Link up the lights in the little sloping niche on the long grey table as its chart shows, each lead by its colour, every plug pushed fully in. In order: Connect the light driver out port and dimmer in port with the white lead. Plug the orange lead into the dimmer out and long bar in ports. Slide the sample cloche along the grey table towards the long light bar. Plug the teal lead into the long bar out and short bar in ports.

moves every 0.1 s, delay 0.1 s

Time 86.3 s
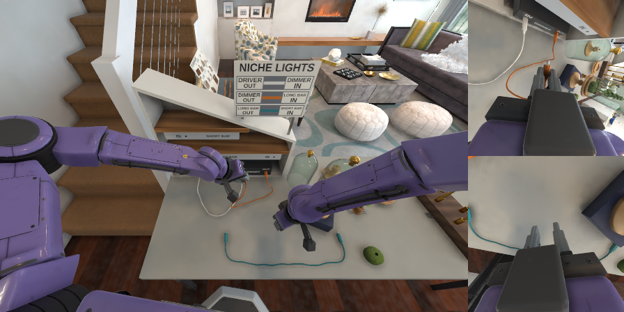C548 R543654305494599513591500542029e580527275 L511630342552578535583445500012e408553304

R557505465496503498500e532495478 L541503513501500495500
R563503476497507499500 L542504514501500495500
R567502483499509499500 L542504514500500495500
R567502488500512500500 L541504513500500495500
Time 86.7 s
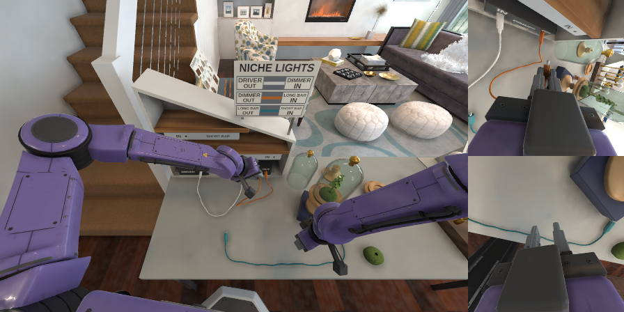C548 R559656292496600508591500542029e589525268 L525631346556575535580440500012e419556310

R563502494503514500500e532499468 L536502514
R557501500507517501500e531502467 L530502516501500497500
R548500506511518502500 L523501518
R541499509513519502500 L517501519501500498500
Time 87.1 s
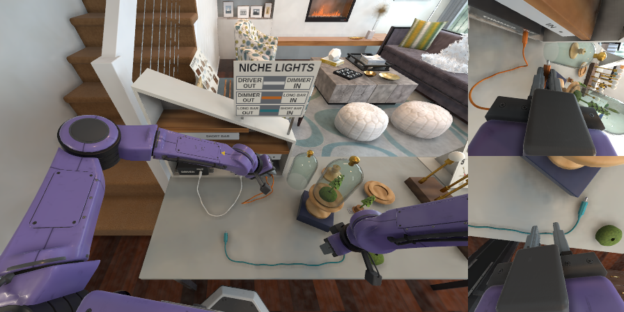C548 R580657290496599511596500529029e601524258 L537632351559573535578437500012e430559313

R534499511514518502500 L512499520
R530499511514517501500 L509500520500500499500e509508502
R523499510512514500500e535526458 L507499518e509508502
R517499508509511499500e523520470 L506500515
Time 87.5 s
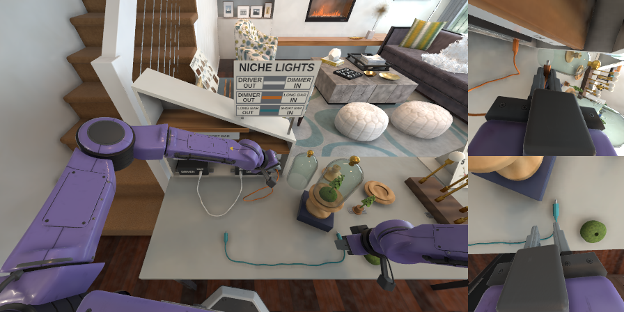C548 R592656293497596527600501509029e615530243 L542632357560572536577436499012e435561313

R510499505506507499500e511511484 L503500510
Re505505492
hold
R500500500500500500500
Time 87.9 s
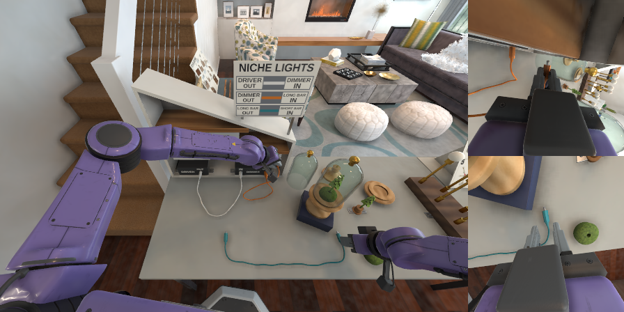C548 R596656295501594535600500499029e620535235 L544633361560572535577436500012e437563314

hold
hold
hold
L497501504
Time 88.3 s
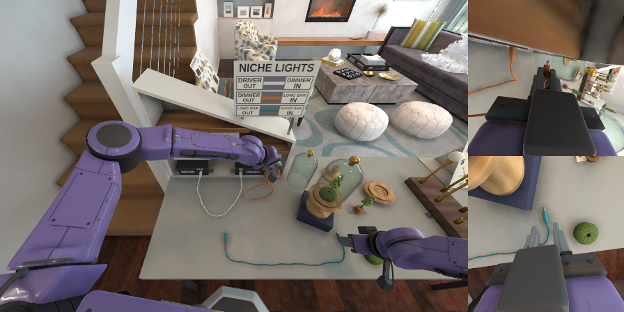C548 R596656295501594535600500499029e620535235 L544633361560572535577436500012e437563314

L495502508
L494503512
L496502513
L498501513
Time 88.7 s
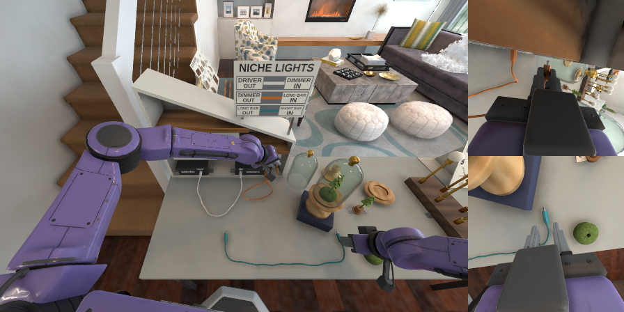C547 R596656295501594535600500499029e620535235 L542633363560572535577436500012e437564314

L500500512
L501500513
L501501515
L501501514
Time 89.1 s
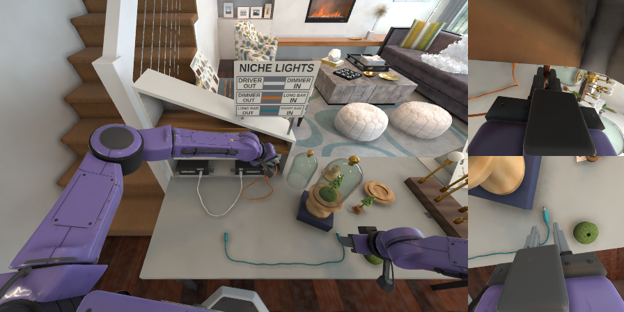C547 R596656295501594535600500499029e621535236 L542633366560572534577436500012e437566315

R501501502
hold
hold
hold
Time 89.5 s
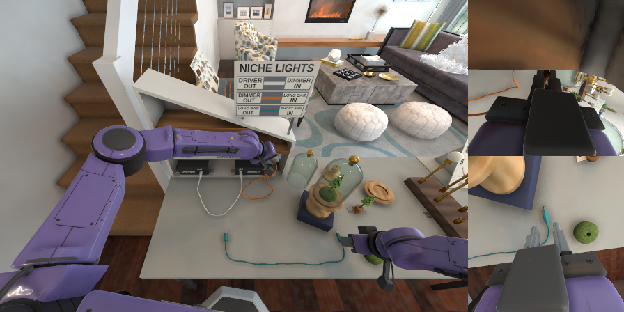C547 R597656295501594535600500499029e621535236 L542634368560572534577436500012e438567315

R502500504500497499503 L500500505501499500500
R504500505501493499506e495494504 L500500501500500500514
R507499507502488498500
R509498508502484497500 L499499499
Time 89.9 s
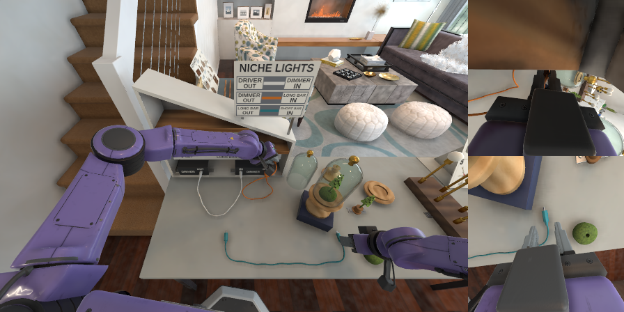C547 R597656295500594535600499501035e620534236 L542633368560572534577436500021e437566315

R511496508503481496500 L493492494
R511495509504479496505 L486485488500500501500
R511495510504479496500 L476482477500500505500e476476494
R510496510504479497500 L468484465500500509500e473469491
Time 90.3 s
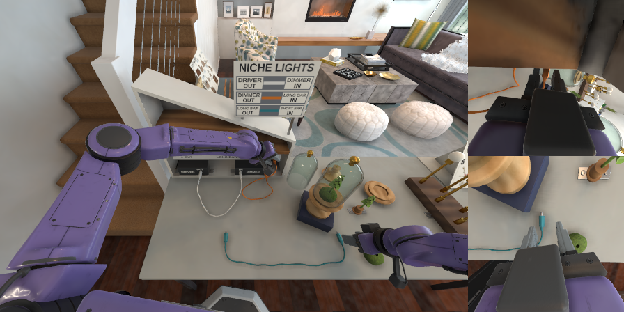C548 R600655298497592538598495521040e617531238 L540631366560572534577436500026e435564314

R509497511504479497500 L463491453500500513503e473466488
R507498511505479497505 L461499445500500515500e477467487
R506499512505479498500 L461507442500500516500
R505500513505479498500 L461513442500500516500
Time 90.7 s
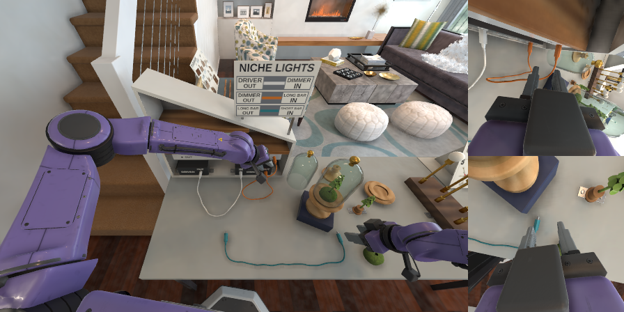C548 R603654301490591541590490543045e615530240 L530628353552578534584445500029e427554311

R504502513505479498500 L460519445500500516500
R502503514505479498500e502507511 L459525447500500516500e493484491
R500504515505479499500e501507514 L459527448499500516500e498488494
R498504516505479499503e499507517 L460528447499500516500e503490496
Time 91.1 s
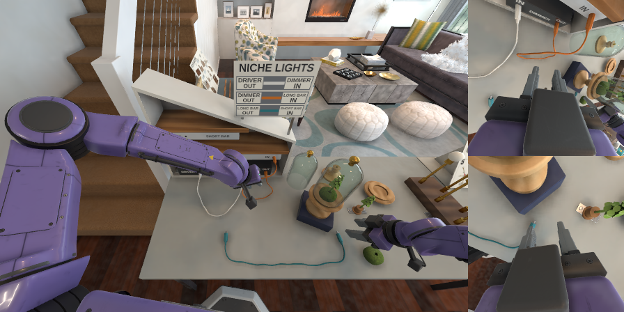C548 R605654305482589542577485563045e616531243 L517633335538586535592460499029e423546307

R497505517506479499500e499509519 L463526445500500516500e511488497
R497505517506479500500 L465525443500500516500e519486497
R497506516506479500500 L467523441500500516500e527487498
R497505515505481500500e497509521 L468523441500500516500e534489499
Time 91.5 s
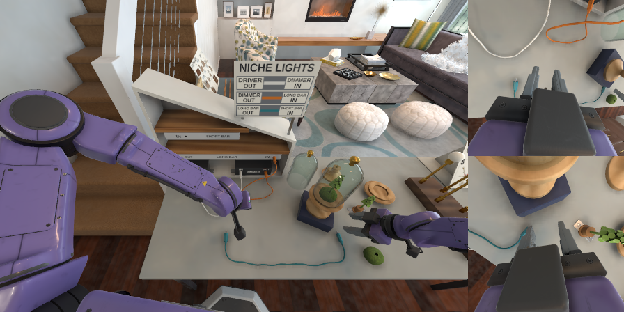C548 R604656311473587542559480578048e616534249 L505641317523591535597476499029e424543305

R497505512504484500500e495507519 L470525443500500516500e541495502
R498503509503488500500e494505517 L472527449500500515500e545501503
L479528467500500512500e538508506
R499500502 L487526485
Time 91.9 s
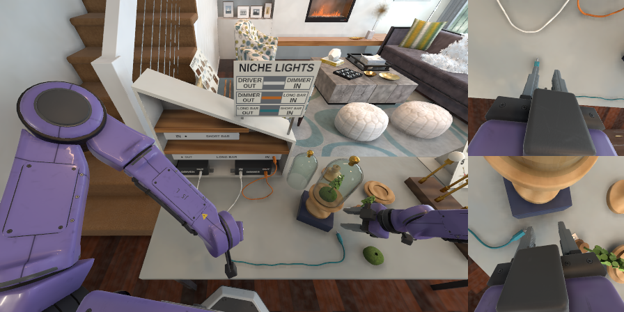C548 R603658315465585540543476587048e614537255 L495649299507593535600493499029e436540306

L495518498
hold
hold
hold
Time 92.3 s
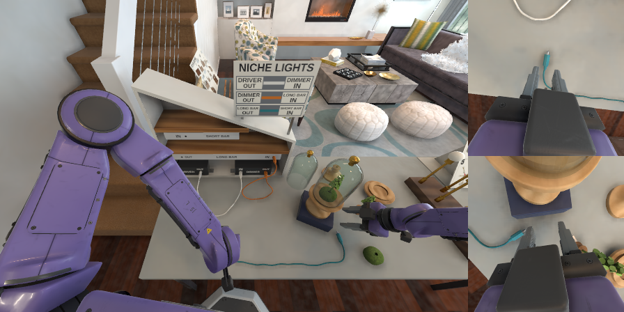C548 R603658316464584540541476588048e614537256 L491656296501594535600500499029e443543307

R500500500
hold
R498504502
R493511504e501509509
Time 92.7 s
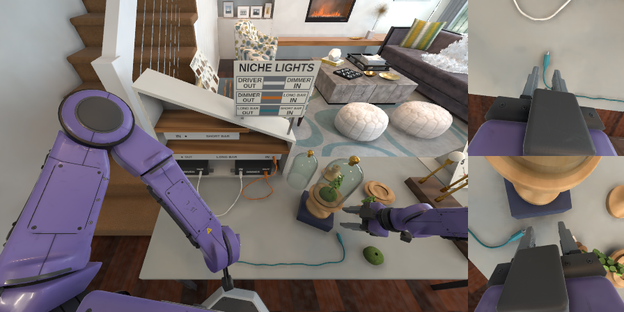C547 R603658316464584540541476588048e614537256 L491656296501594535600499499029e443544308

R489516506e501512512
R487516507500501501500
R488511507
R489505506
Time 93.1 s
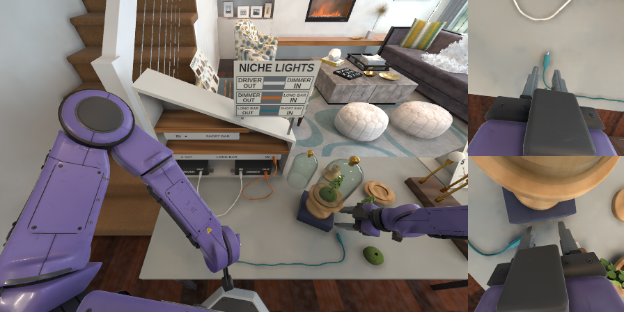C548 R599662318463584540541476588048e614540259 L492656296501594535600499499029e443544307

R490502505500499500500
R489500506500497500500
R485500509500495500500
R482499512501493500500
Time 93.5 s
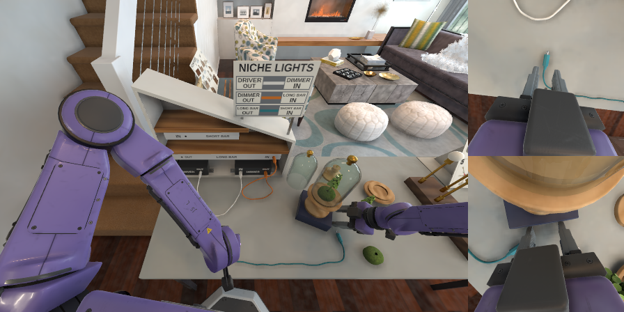C547 R596663320463584539540476588048e614541261 L491656296501594535600500499029e442544308

R478499515500491500500
R475499516500490500500
R472499516500489500500
R470499516500489500500
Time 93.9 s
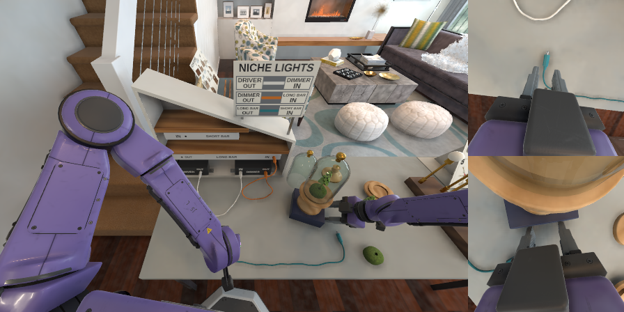C547 R590663324459584536531476592048e610542267 L491656296501594535600500499029e442544308

R469500515500489500500
R468499514500490500500e484503517
R468500512500492500500
R467499509
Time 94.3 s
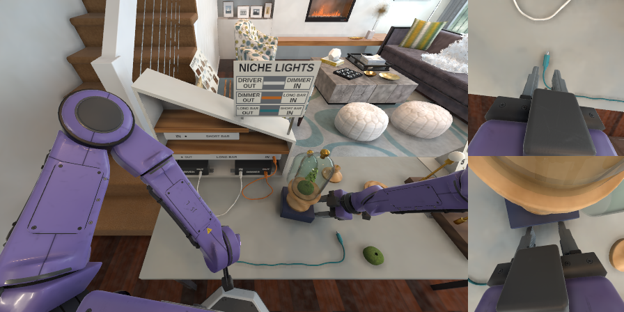C548 R580663329455584530520476595048e603542273 L491656296501594535600500499029e443544307

R467500507
R467499505501501500500
R467500505
R466499505
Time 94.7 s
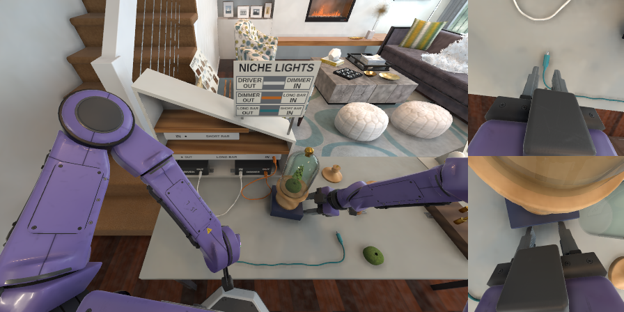C548 R570663331455584530518476595048e600542277 L491656296501594535600500499029e443544307

R466500506500501500500
R466500505
R468500505
R471499505500501501500
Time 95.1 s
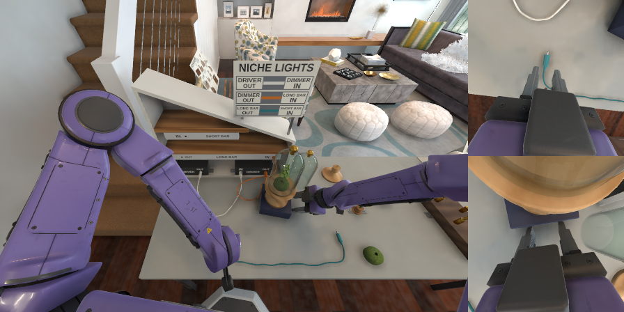C548 R559663333455584530519476595048e597543279 L491656296501594535600500499029e443544307

R476499505
R481500504
R487500502
hold
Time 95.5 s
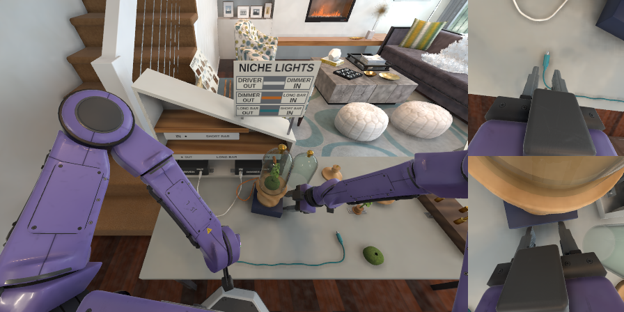C547 R552663335455584531520476595048e594543281 L491656296501594535600500499029e443544308

R496499501
hold
hold
hold
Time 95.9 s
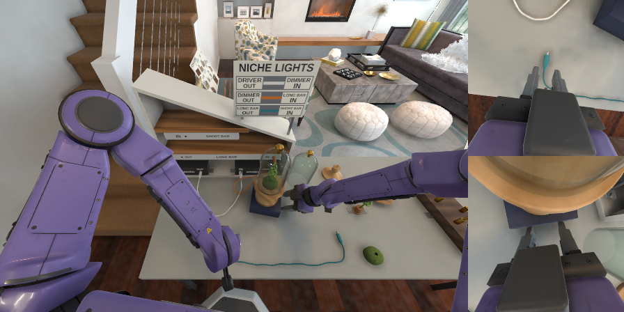C547 R550663335455584531520476595048e594544281 L491656296501594535600500499029e442544308

hold
R508493498500501500497e505495494
R517487496500502500495
R527483493499508499500
R530485489497515499497 L500500499
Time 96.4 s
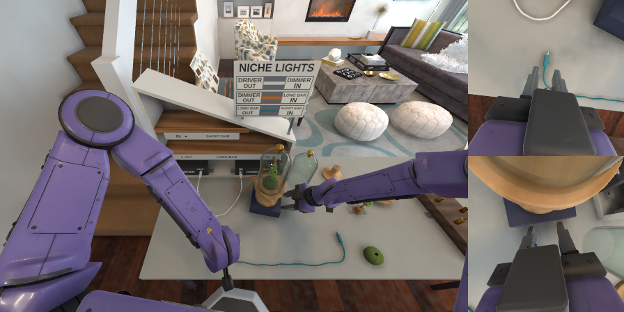C548 R552661334455584531521476595043e595542280 L492656296501594535600499499029e443544307

R531490484496520499500
R530494481495523499500
R529497478495524499500
R529499477495524499496
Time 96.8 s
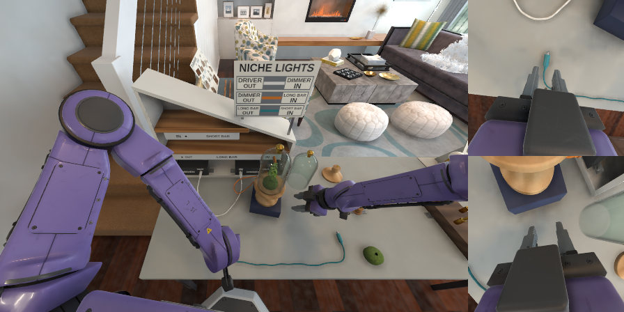C548 R562657330462585536538479590040e601537273 L492656296501594535600499499029e443544308

R529501475495525500500e540510463
R528501475495524500497e537513462
R528501475494524500500e532513462
R528501475494524501500e528512462
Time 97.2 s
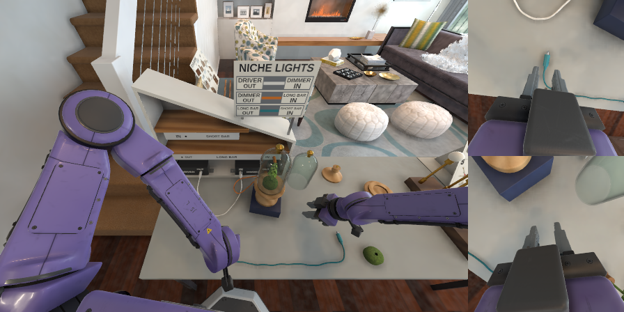C548 R571657322473588540562484577033e613540261 L491656296501594535600499499029e443544308

R528500475494525501500e524510462
R528500475495525501497e519508464
R528499475495524501500e515505465
R528498474495524502500e511501466
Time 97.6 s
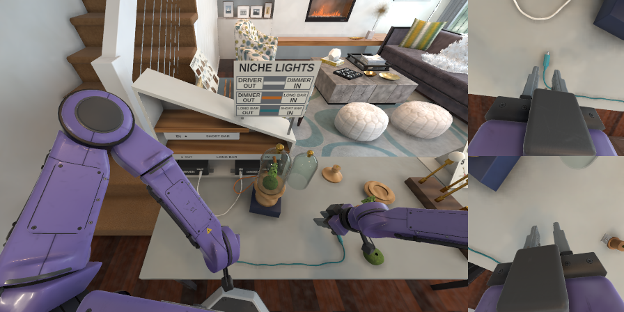C548 R581657314483590541581489558030e622544248 L492656296501594535600499499029e443544307

R527496473495524502500e506496468
R525494472495525502500e501490472
R521491471496525503500e493479479
R519489470496525503500e486470485
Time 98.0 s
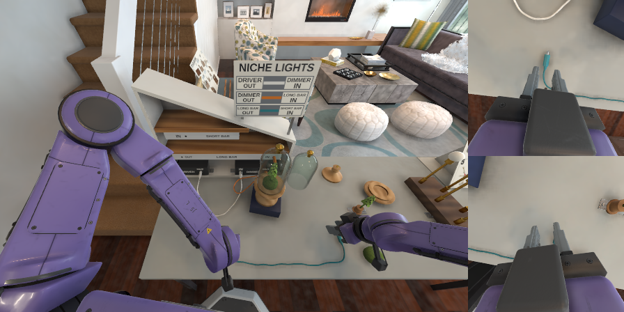C548 R589656305492592539594494535030e625543237 L491656296501594535600499499029e443544307

R516490471496524503500e483469490
R514494473496523503500e484474493
R510503484497517502500e492489502
R506511495498511502500e500502510
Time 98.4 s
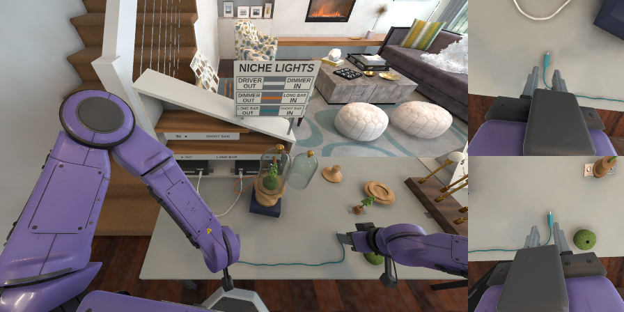C547 R595653296499593537600498508030e621535232 L492656296501594535600499499029e443544308

R503512502499505501500e503508512
R501508503e503506508
Re501502503
R500500500
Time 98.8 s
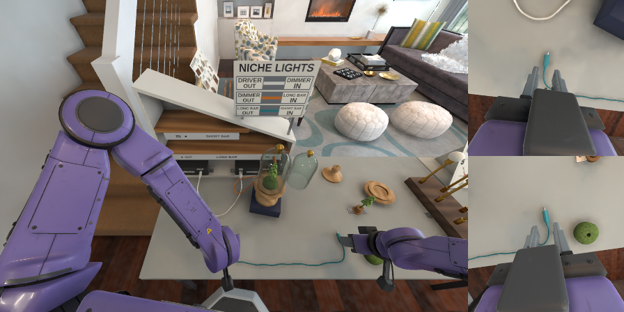C548 R596656294501594535600500498030e620535235 L491656295501594535600499499029e443544307

R500500500
hold
R500505504500500500496 L500504504500500501497
R500512510 L500512510
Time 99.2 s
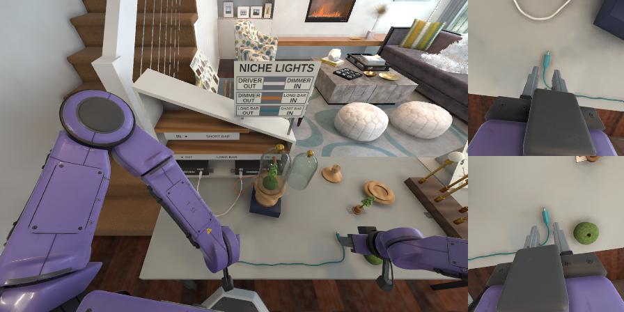C547 R596656295501594535600500498030e621536235 L492656296501594535600499499029e443544308

R500519514 L500519514500500501496
R501523514 L500524514
R501523510 L501523511
R501522505 L500522506
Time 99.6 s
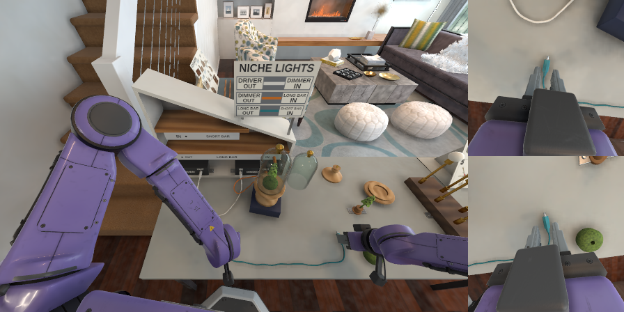C548 R596661298501594535600500498026e624542238 L492661299500594535600500499024e444547309

R500516502501499500497 L500517502
R500510500
hold
hold
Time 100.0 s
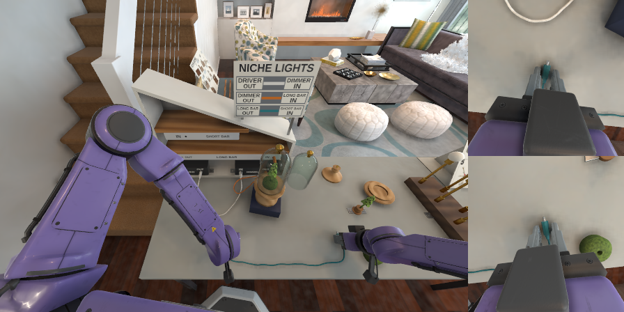C548 R597668300500594535600500499023e627550239 L492667301500594535600501499024e446552311

hold
R500500500500500500477 L500500500499500500476
hold
hold
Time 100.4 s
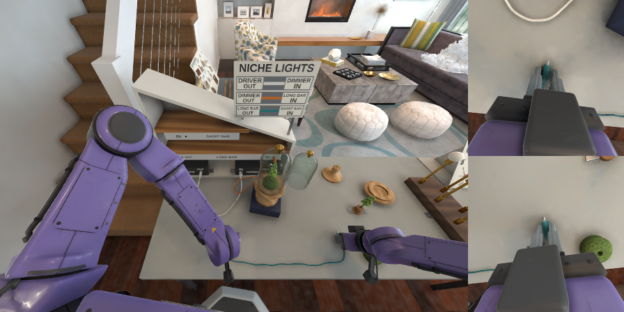C547 R597668300500593535600500499012e628551238 L492668301500594535600500499013e446552311

hold
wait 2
R496491501499500500500 L499493500e494496499
R492480503498500500500 L499485500e491490497
R483469505497500500500 L498476501
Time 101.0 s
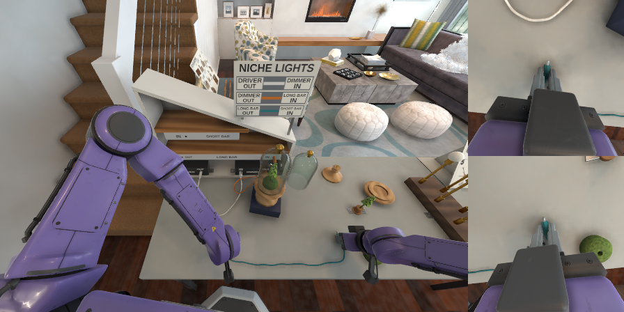C548 R597667300500594535600500499012e627550238 L492667301500594535600501499012e445552311

R473466506496500500500 L497473503501500499500
R458470507495500501500e472466526 L495471504
R445477508495500502500e472476534 L493471507
R436484509495500503500 L489470512
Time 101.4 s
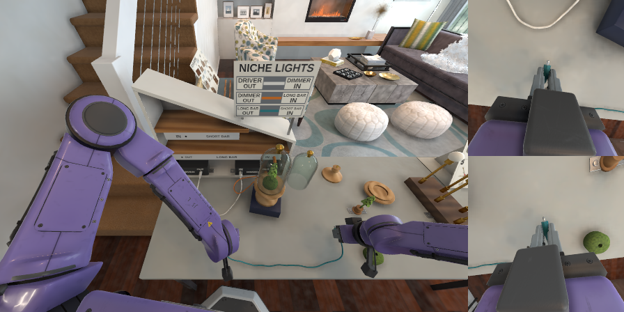C547 R589657302501595532600500499012e620538244 L491659301501594535600500499012e441546309

R431488510495500504500 L484469518500500499500
R429490508496500505500 L477469525
R428490506497499505500 L472470530500500498500e440486478
R427489503498499505500 L468471535500500498500
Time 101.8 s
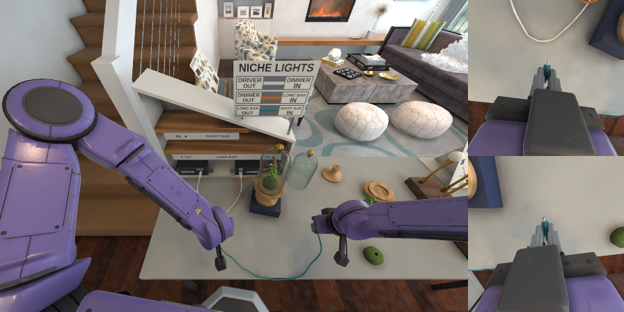C548 R568652305498596526600503498012e610533258 L486649306502594535600499499012e429538304

R428488501500499505500 L467472537500500498500
R428486501501500505500e463495529 L466473538500500498500
R429485501501500506500 L466475538
R430482504502500507500 L466479540500500498500
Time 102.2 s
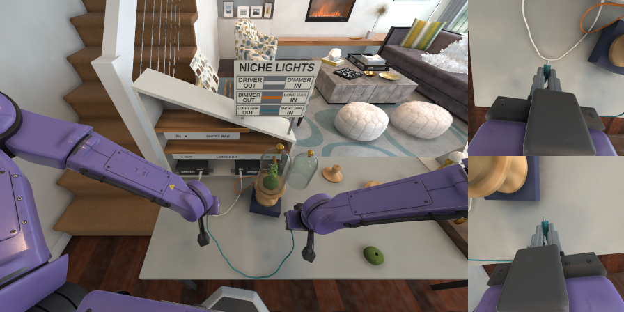C548 R545648305493597525600507499012e598531269 L476639318504594535600496499012e409535295

R430481506502500507500 L465483542e458515476
R431479511503500507500 L464490543500499498500
R432477514503501507500e463497514 L462495543
R434476520504501507500e467500513 L462499544
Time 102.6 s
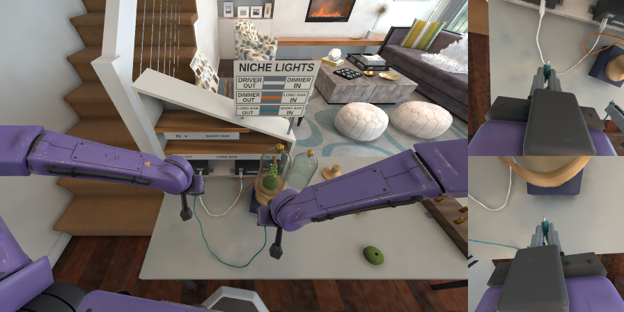C547 R522643307487595527599514499012e584529276 L465633331506594535600494499012e393539286

R437474526504501508500 L463500544500500499500
R442474535504500508500 L465501543
R448474544504500508500 L469501541501500498500
R456475551504500507500e486515515 L477500537
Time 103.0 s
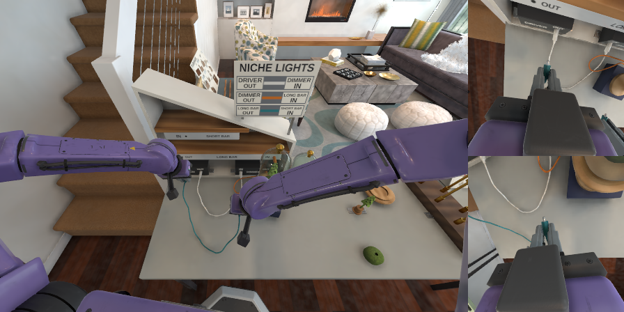C548 R501635314480593530598521498012e574529280 L453633345508594534600492499012e387545283

R464477553504501507500e491518515 L486500533e502507507
R473480547504501506500 L494499528e507503511
R482485537503501505500 L499499523e508502511
R490490523 L500499515
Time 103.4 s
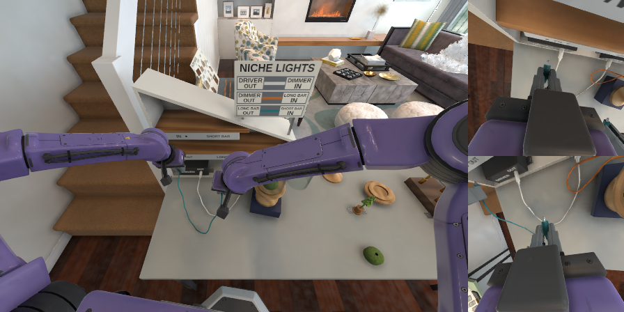C548 R488628329474591533596528499012e569535285 L447634357509593535600491499012e387548285

R496495512
hold
hold
hold
